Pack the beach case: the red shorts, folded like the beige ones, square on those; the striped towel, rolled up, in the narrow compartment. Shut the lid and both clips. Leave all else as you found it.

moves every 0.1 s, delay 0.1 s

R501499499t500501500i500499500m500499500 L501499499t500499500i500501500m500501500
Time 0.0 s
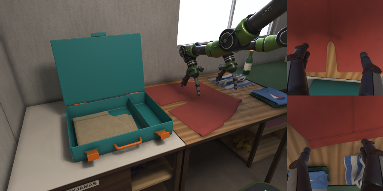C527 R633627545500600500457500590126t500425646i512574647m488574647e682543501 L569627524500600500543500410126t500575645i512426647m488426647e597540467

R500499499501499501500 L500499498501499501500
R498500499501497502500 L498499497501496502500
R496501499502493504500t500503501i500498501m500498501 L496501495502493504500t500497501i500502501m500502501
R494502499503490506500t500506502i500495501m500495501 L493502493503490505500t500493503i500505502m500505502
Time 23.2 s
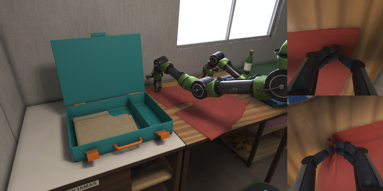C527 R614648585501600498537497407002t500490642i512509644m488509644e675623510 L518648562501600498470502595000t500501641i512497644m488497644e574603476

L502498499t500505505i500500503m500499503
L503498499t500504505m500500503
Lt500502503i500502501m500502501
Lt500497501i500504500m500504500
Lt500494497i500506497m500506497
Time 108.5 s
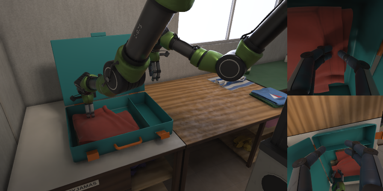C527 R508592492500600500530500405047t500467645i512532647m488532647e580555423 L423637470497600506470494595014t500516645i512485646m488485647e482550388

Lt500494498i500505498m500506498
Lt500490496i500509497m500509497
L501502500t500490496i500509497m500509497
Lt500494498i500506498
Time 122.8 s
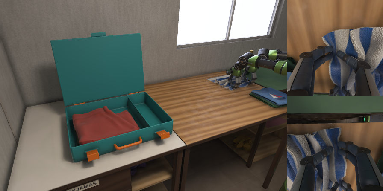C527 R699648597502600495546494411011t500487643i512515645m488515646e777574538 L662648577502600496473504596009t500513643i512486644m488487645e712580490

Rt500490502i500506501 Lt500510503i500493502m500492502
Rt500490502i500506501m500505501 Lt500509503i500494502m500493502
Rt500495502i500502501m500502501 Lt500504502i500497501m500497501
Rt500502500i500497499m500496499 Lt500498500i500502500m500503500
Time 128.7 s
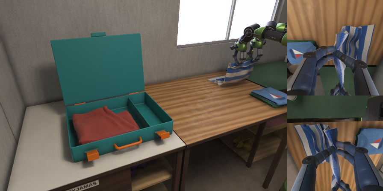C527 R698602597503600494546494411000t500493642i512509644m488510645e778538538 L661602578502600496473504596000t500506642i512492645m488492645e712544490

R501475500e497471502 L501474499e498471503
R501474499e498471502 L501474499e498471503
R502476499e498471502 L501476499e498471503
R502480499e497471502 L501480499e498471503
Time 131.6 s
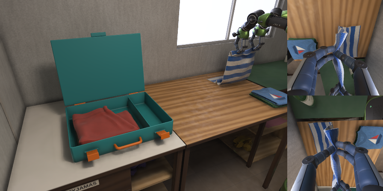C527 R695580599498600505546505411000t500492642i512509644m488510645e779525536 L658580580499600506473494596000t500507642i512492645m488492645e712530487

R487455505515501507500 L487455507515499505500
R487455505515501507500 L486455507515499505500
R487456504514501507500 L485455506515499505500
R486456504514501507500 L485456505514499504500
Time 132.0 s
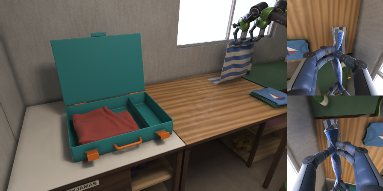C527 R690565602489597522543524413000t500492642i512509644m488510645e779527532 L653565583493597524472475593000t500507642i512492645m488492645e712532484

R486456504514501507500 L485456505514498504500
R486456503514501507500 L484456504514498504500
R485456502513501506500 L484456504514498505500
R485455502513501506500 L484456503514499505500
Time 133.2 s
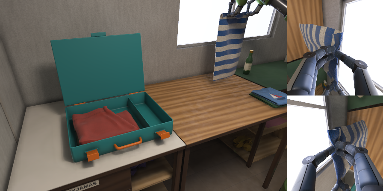C527 R673522605473576559532565431000t500492642i512509644m488509644e770519529 L635522588479576561475435572000t500507643i512492644m488492645e704528483

hold
hold
L502498500
hold
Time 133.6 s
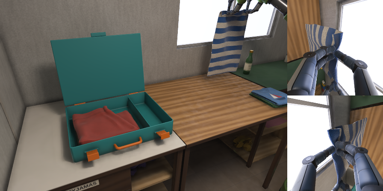C527 R672519606472574561531567432000t500492642i512509644m488509644e769518528 L633519587478574563475433570000t500507643i512492644m488492645e703528483

R502499499
hold
hold
R502498499 L503498499
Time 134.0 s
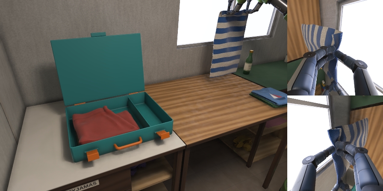C527 R672519606472574561531567432000t500492642i512509644m488509644e769518528 L633519588478574563475433570000t500507643i512492644m488492645e703528483

hold
hold
hold
hold
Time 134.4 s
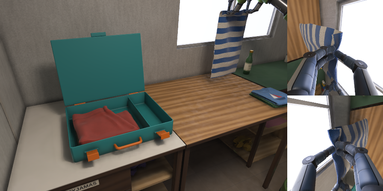C527 R672519605472574561531567432000t500492642i512509644m488509644e769518528 L633519587478574563475433570000t500507643i512492644m488492645e703528483

hold
hold
R503499499
hold
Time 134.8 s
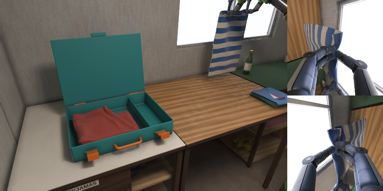C527 R672519605472574561531567432000t500492642i512509644m488509644e769518528 L633519587478574563475433570000t500507643i512492644m488492645e703528483

hold
hold
hold
hold
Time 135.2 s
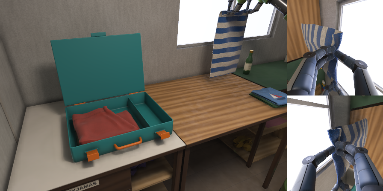C527 R672519605472574561531567432000t500492642i512509644m488509644e769518528 L634519587478574563475433570000t500507643i512492644m488492645e703528483

hold
hold
hold
hold
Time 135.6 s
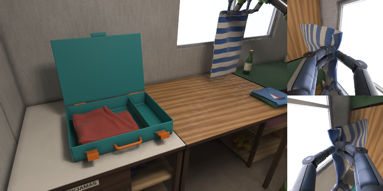C527 R672519605472574561531567432000t500492642i512509644m488509644e769518528 L633519587478574563475433570000t500507643i512492644m488492645e703528483

hold
hold
hold
hold
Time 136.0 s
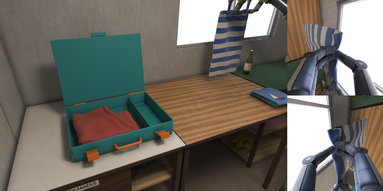C527 R672519605472574561531567432000t500492642i512509644m488509644e769518528 L633519587478574563475433570000t500507643i512492644m488492645e703528483

hold
hold
hold
hold
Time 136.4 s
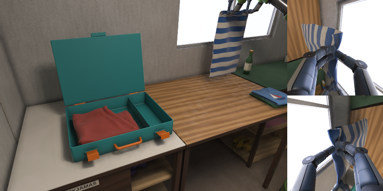C527 R672519605472574561531567432000t500492642i512509644m488509644e769518528 L633519587478574563475433570000t500507643i512492644m488492645e703528483

hold
hold
hold
hold
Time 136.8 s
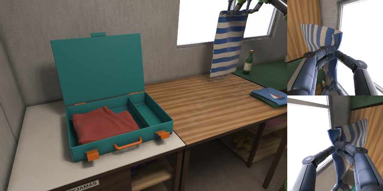C527 R672519605472574561531567432000t500492642i512509644m488509644e769518528 L633519587478574563475433570000t500507643i512492644m488492645e703528483

hold
hold
hold
hold
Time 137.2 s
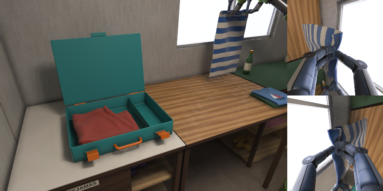C527 R672519605472574561531567432000t500492642i512509644m488509644e769518528 L633519587478574563475433570000t500507643i512492644m488492645e703528483

hold
B500502500
B502509502
B504519504
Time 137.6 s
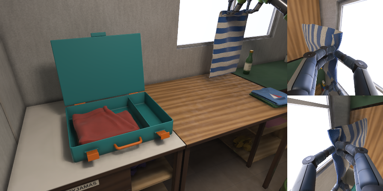C527 R672519605472574561531567432000t500492642i512509644m488509644e769518528 L633519587478574563475433570000t500507643i512492644m488492645e703528483

B507529505
B509538507
R494500496 B511546509
B512552510
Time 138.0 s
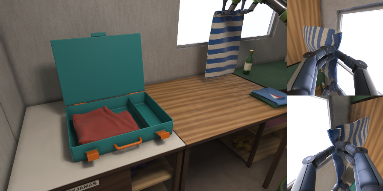C527 R654519596470574560532567433000t500492642i512509644m488509644e751518521 L616519577476575562474433570000t500507643i512492644m488492645e687528474

B513556510
B513558511
B512557511
B512555511
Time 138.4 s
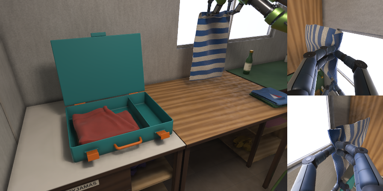C527 R628519583469574559534567434000t500492642i512509644m488509644e733518512 L591519563475574562472433569000t500507643i512492644m488492645e669528464

B512552510
B511547509
B509539507
B507530506
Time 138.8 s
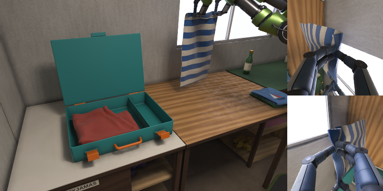C527 R604519569467574558536567435000t500492642i512509644m488509644e710518501 L568519548473574561470433568000t500507643i512492644m488492645e648528451

B505520504
B502510502
hold
hold
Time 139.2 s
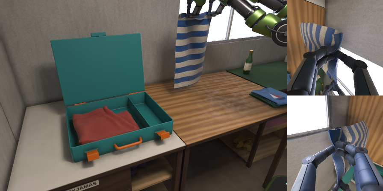C527 R596519564467574558537567435000t500492642i512509644m488509644e701519496 L560519543473574561469433568000t500507643i512492644m488492645e640528445

hold
hold
hold
hold
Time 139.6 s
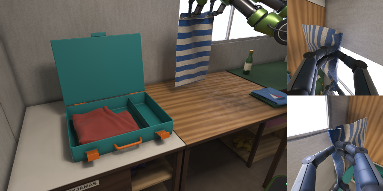C527 R598519565466574558536567435000t500492642i512509644m488509644e701518496 L561519544472574561469433568000t500507643i512492644m488492645e640528445

hold
hold
hold
hold
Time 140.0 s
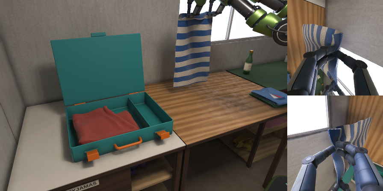C527 R597519564467574558537567435000t500492642i512509644m488509644e701518496 L560519543473574561469433568000t500507643i512492644m488492645e639528445

hold
hold
R501499499 L501499499
hold
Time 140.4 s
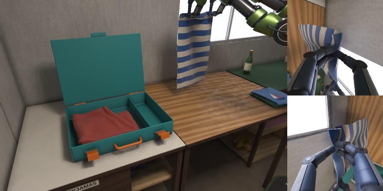C527 R597519564467574558537567435000t500492642i512509644m488509644e701518496 L561519543473574561469433568000t500507643i512492644m488492645e639528445

hold
hold
hold
hold
